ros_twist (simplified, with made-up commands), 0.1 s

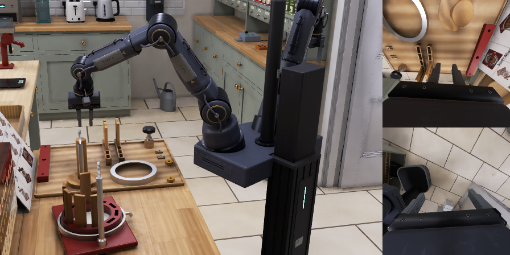R 182 -567 1166, 0 0 -100, 0 -100 0, 110. L 396 527 1055, 20 -12 -97, 52 86 0, 28. Base. Camera -1118 1427 1704, 68 -64 -36, -68 -73 3

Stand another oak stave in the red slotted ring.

right_twist: {linear: {x: 0.000, y: 0.000, z: 0.000}, angular: {x: 0.00, y: 0.00, z: 0.00}}
right_gripper: {position: 0.110}
left_twist: {linear: {x: 0.109, y: -0.217, z: -0.026}, angular: {x: -0.07, y: -0.08, z: 0.09}}
left_gripper: {position: 0.028}
cmd_vel: {linear: {x: 0.000, y: 0.000}, angular: {z: 0.00}}
